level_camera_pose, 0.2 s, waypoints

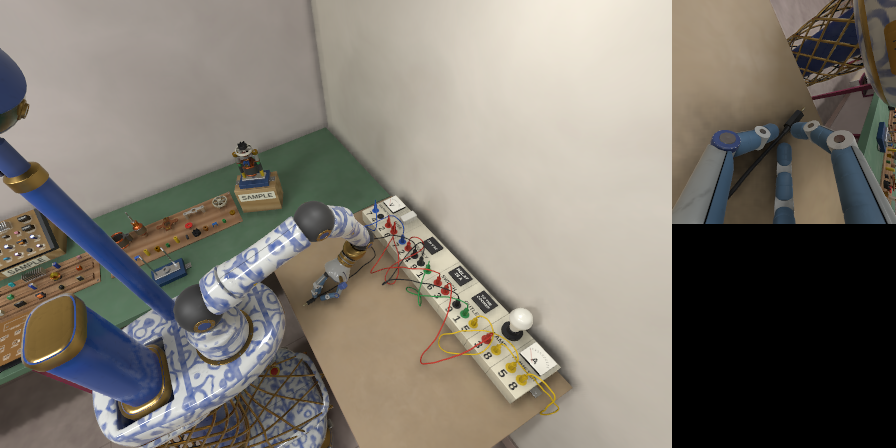R -161 1034 561, -63 66 -40, -75 -38 55, 17, tips 0 -15 146, 15 9 146, -15 9 146. Base. Camera 1052, -8 76 64, 99 10 0
R460758390437566460425462555017t500500500i500500500m500500500 B500500500

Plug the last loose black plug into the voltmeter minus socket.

R460759390437567461426462556000t500509501i491495500m508495500
